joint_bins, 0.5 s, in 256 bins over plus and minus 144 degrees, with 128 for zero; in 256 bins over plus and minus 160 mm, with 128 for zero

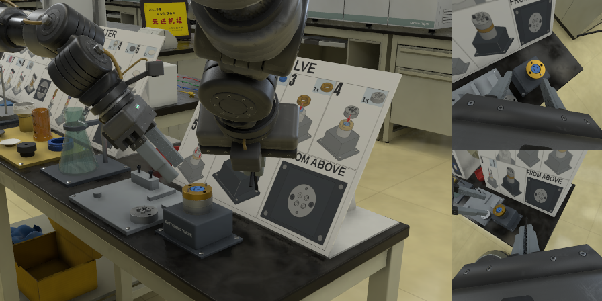R joints 81 52 -107 105 -22 -11 -96, 588 -214 177, 46 54 -71, 76 -65 0, 3. L joints 55 18 -76 96 -44 -50 -86, 574 -10 116, 54 -38 -75, -57 -82 0, 60. Torso joints 835. Base. Camera 194 -764 423, 51 80 -32, 84 -54 0

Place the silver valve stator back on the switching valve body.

128 128 128 128 128 128 128 0 123 134 124 130 141 129 118 158 128 128 128 128
